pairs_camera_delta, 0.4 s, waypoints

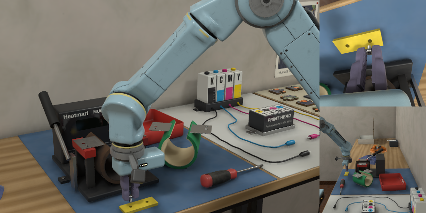R -67 183 918, -1 95 31, -88 14 -46, 10. Camera 497, 0 -95 -31

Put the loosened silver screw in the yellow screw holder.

position x=+1 y=+6 z=+1 rotation rx=+0.0 ry=+3.0 rz=+1.0 grip=-10
